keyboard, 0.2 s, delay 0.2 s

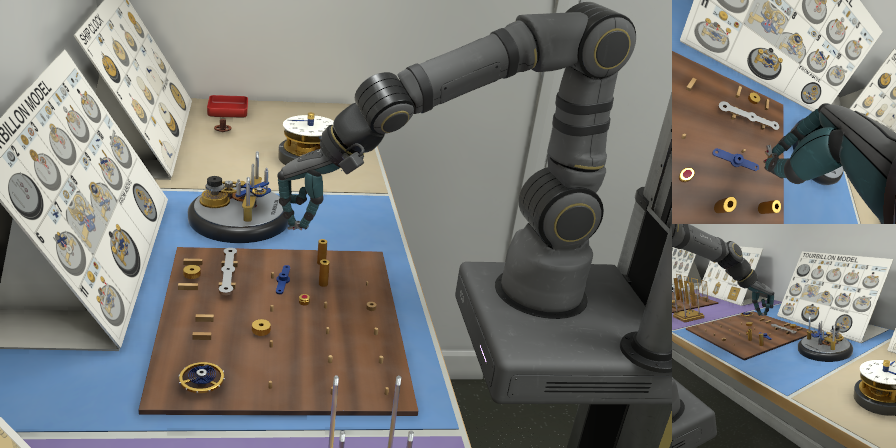R -23 522 975, -3 100 -9, -92 1 39, 1, tips 13 28 104, 14 47 106, 5 37 57. Base. Camera 1477, 3 47 88, 100 -6 0

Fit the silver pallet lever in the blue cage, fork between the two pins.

> a15 w49 e6 x1
